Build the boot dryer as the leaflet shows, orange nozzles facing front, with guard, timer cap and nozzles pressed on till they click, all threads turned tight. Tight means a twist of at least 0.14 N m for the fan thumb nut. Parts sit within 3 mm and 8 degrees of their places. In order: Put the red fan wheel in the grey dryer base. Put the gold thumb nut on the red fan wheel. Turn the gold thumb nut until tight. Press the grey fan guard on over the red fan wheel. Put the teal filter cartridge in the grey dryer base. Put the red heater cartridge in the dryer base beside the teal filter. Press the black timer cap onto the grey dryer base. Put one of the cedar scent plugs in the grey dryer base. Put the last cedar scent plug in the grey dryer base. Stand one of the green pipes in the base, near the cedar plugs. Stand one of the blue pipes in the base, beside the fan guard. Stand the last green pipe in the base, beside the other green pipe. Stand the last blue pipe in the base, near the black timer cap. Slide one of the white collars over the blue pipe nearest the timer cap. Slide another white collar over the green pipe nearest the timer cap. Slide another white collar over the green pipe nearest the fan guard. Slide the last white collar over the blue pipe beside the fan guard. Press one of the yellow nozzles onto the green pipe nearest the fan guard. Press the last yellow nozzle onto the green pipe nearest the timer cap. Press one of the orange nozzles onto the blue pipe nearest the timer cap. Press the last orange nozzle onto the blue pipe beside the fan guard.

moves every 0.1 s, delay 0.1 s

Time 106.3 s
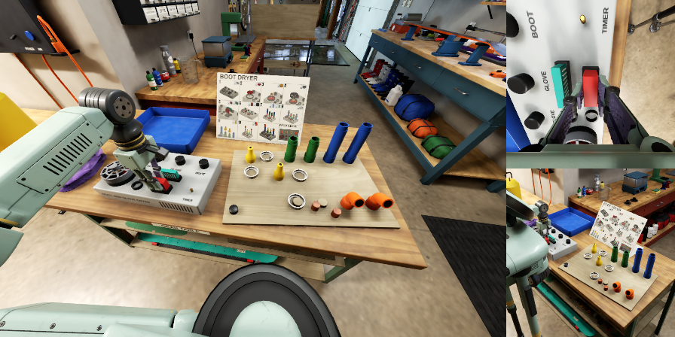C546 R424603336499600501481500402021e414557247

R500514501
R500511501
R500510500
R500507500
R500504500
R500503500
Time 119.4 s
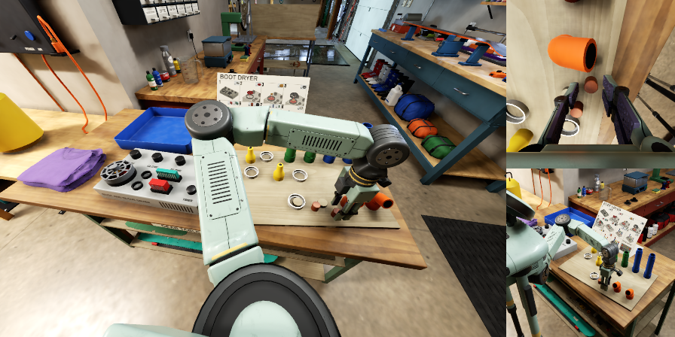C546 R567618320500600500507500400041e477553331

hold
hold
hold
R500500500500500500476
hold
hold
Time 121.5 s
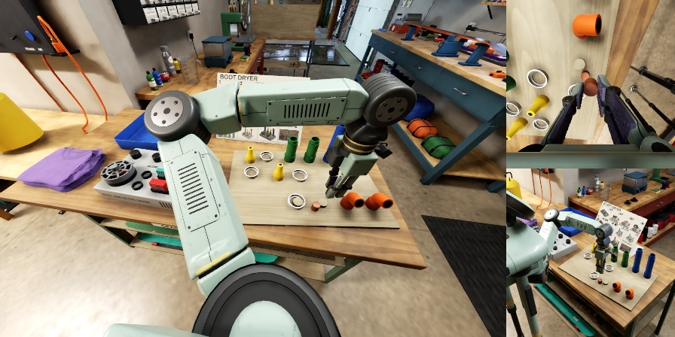C546 R546592324501600501510501401023e459545320

R445499511499497501500e453518475
R443501511500496501500
R444501511500496501500e457508463
R443500511500496501500e458500455
R444500511500496501500e464501456
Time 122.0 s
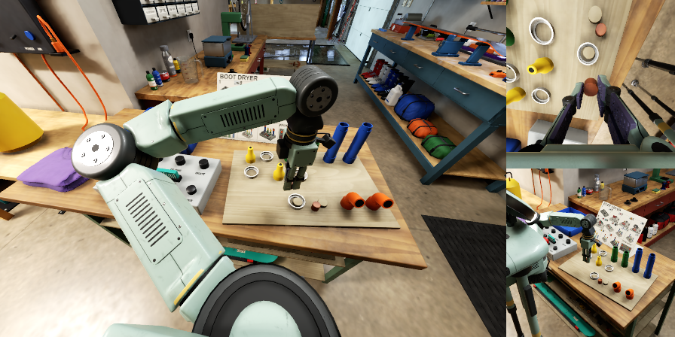C546 R520591329501600500516500401023e436551303

R443500512500496501500e468497452
R443500512500496501500e473498454
R445500511500495501500e478497456
R446500511500495500500e483496458
R444500511500496500500e485501462
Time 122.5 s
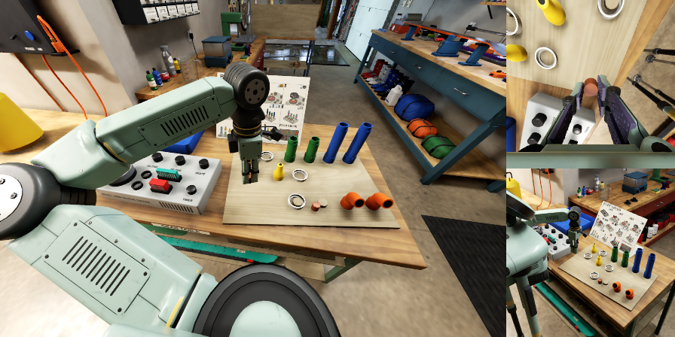C546 R490591335501600500524500403023e422550279

R444500510500496501500e489498465
R444500511500496501500e493493467
R445499511500496501500e495497475
R445500511501496501500e494506481
R445500511501496501500e495507485
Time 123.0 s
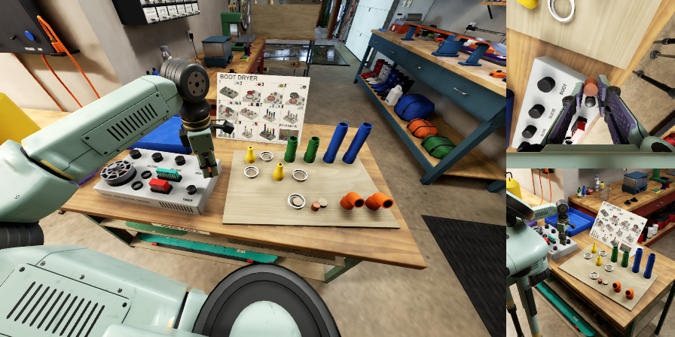C546 R461591340501600500531500405023e418551264

R444500511500496501500e497504488
R445500512500496501500e501492489
R445500512500496501500e502490492
R444500512501496501500e501495497
R444501512501497500500
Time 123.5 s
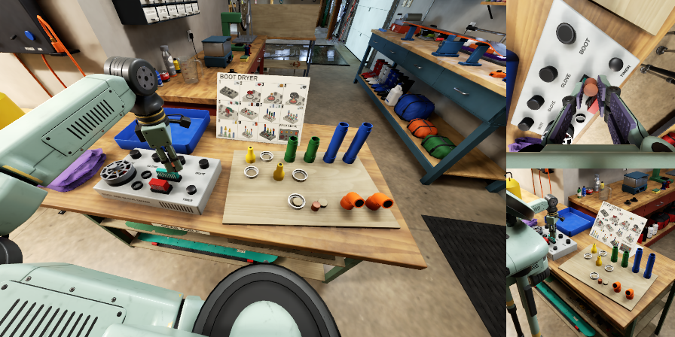C546 R432591346500600500538500407023e417550259

R445501512500497501500
R446501512500497501500
R455507510
R466518508
R481523506
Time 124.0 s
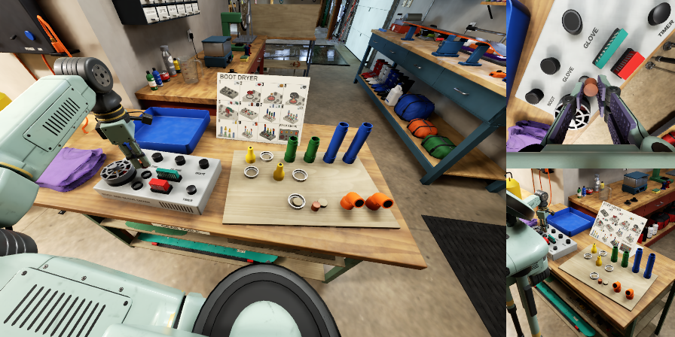C546 R406596351500600500541500409023e417553263

R492521504
R499514502
R501506500
R501502500
hold
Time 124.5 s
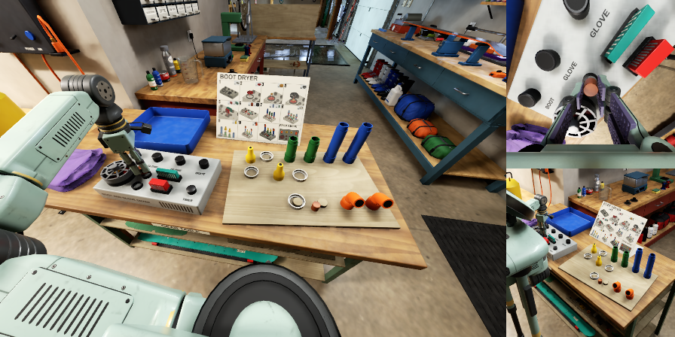C546 R405601352500600500541500409023e416556263

hold
R501502501497500506500
R501504501495500511500
R502505501496500509500
R501506501498500504500
R501504501
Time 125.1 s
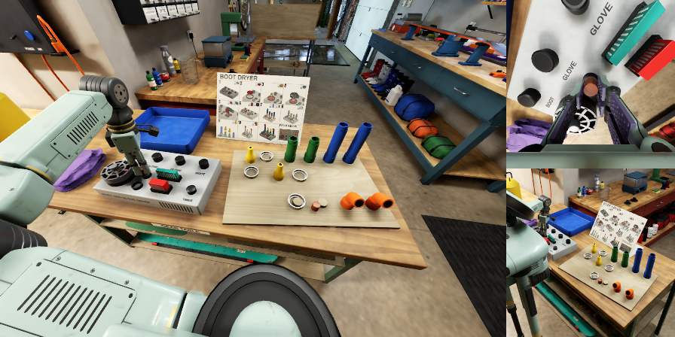C546 R405603352489599495541500409023e417554266

R503502501
R502501500502500497500
R499502500503500494500
R498504499504500491500
R498506499504500492500
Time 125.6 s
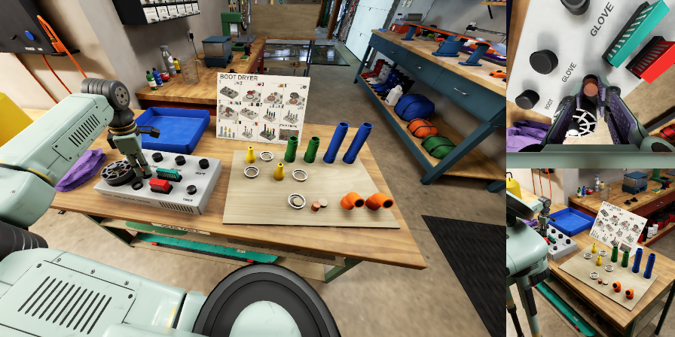C546 R405604352494600497541500409023e416557264

R498509499502500495500
R499511500
R500513500
R500515500
R500513500
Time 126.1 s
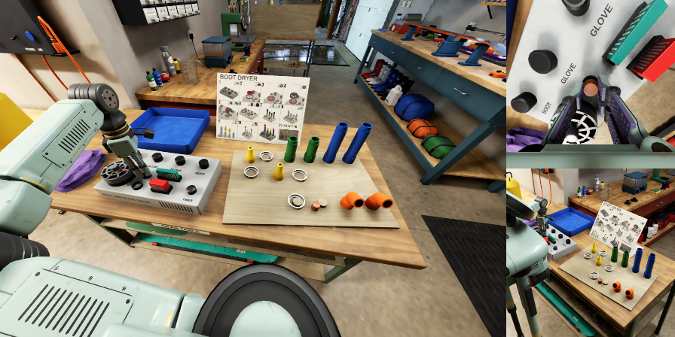C546 R404606352499600501541501409023e415559263

hold
R500508500
R500503500
R500502500
hold
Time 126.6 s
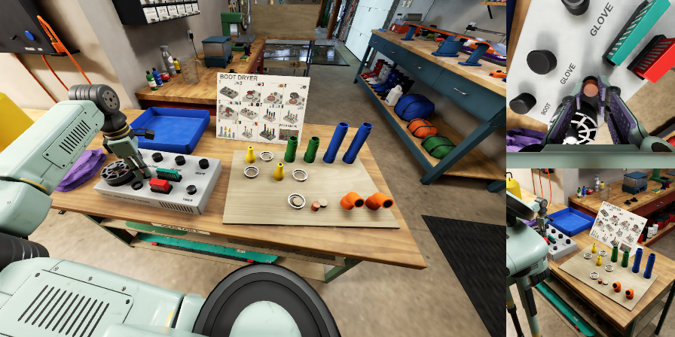C546 R404606352500600500541500409023e415559263

hold
R500501500500500499510
R500500500
hold
R500498500
R500492500
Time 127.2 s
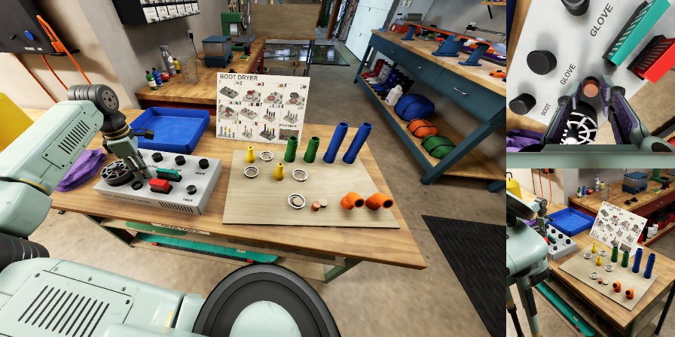C546 R404606352500600500541500409033e415559263

R501483500
R507472499
R514466498
R528472495
R541484493500501500500
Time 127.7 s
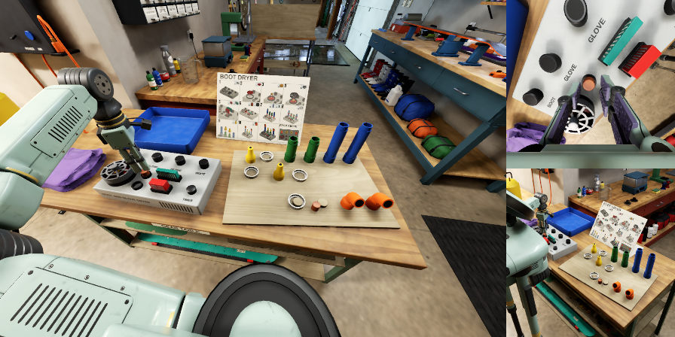C546 R409593351500600501541500409033e417552263

R550497491
R554504490499502500500
R555508490
R556508490500502499500
R555507490500502499500
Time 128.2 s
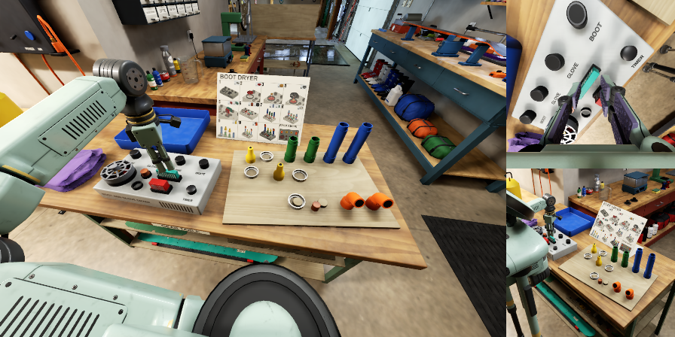C546 R438594346499600500538500408033e417550260

R556506490500502499500
R557505491500502499500
R557505491500503499500
R557504490
R556504490500502499500
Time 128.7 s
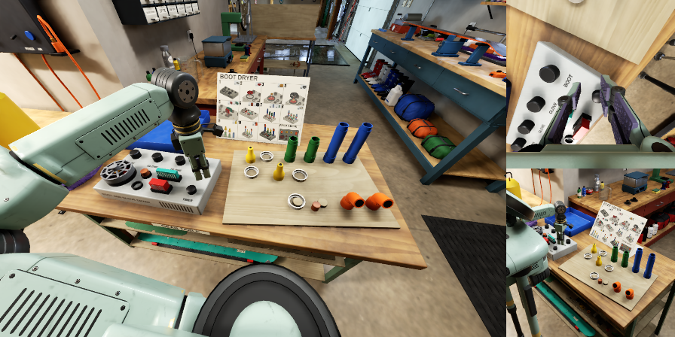C546 R465596341499600500534501406033e419547265

R557504490500502499500
R555504491499503499500
R555504491499503499500e511503536
R557504490e513504540
R556504490500502499500e518500540
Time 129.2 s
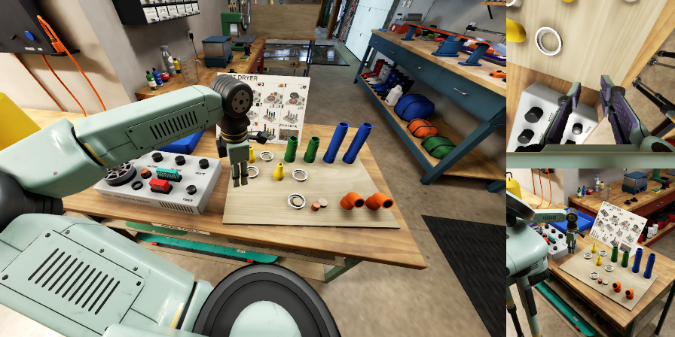C546 R494598336500600500530500405033e425545282

R556503490500502500500e521505545
R556504491500502500500e525505546
R555504491500502499500e530499542
R555504490500502499500e534504544
R556504490500502499500e539505544
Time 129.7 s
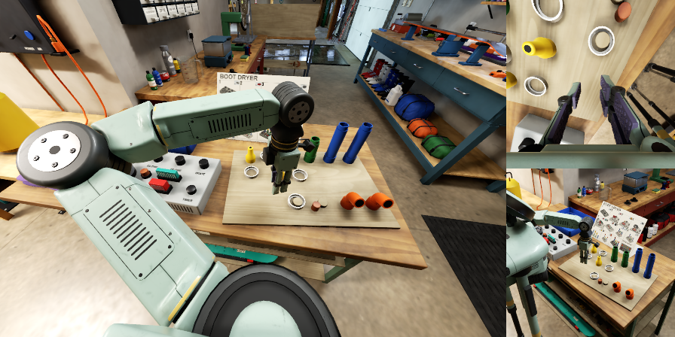C546 R523600331499600500527500404033e440545305

R556505491500502499500
R552505491e543501535
R542513492500501499500e536514532
R529522495e525517523
R515523498e513513512
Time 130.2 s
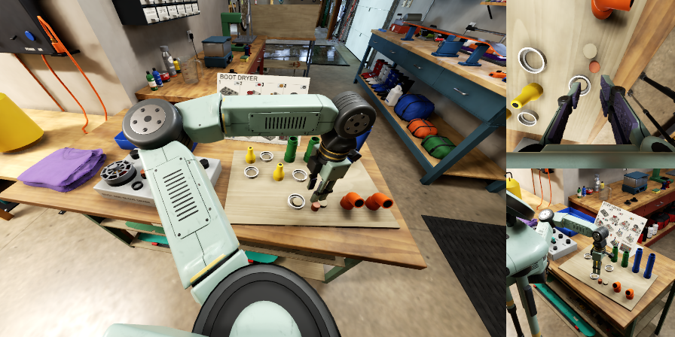C546 R549605326500600500525500403033e460549323

R505518499
R500509500
hold
hold
R500508501500500500508
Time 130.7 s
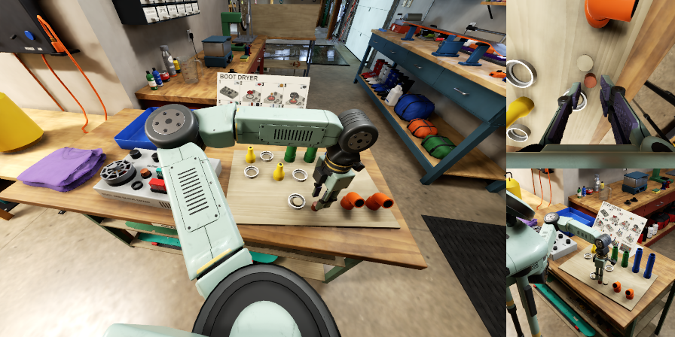C546 R552611326500600500525500403033e461551324

R500516501
R500519501
R500516500
R500510500
hold
